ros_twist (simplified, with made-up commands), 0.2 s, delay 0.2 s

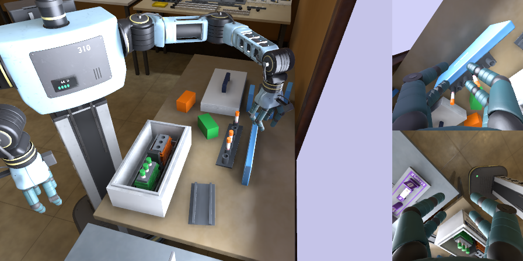R 362 -200 189, 0 0 -100, -100 6 0, 41, tips 19 -29 131, 19 29 131, -19 29 131, -19 -29 131. L 472 452 170, 0 0 -100, -16 -99 0, 29, tips 18 22 131, 19 -22 131, -19 -22 131, -19 22 131. Base. Camera 878 -134 735, -60 45 -66, 60 80 0

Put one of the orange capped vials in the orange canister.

right_twist: {linear: {x: 0.009, y: 0.006, z: -0.002}, angular: {x: -0.01, y: 0.01, z: 0.00}}
right_gripper: {position: 0.041}
right_thumb: {thumb_x: 0.000, thumb_y: 0.000, thumb_z: 0.000}
right_index: {index_x: 0.000, index_y: 0.000, index_z: 0.000}
right_middle: {middle_x: 0.000, middle_y: 0.000, middle_z: 0.000}
right_ring: {ring_x: 0.000, ring_y: 0.000, ring_z: 0.000}
left_twist: {linear: {x: 0.009, y: 0.006, z: -0.007}, angular: {x: 0.00, y: 0.00, z: 0.00}}
left_gripper: {position: 0.028}
left_thumb: {thumb_x: 0.000, thumb_y: 0.000, thumb_z: 0.000}
left_index: {index_x: 0.000, index_y: 0.000, index_z: 0.000}
left_middle: {middle_x: 0.000, middle_y: 0.000, middle_z: 0.000}
left_ring: {ring_x: 0.000, ring_y: 0.000, ring_z: 0.000}
cmd_vel: {linear: {x: -0.048, y: -0.023}, angular: {z: 0.00}}
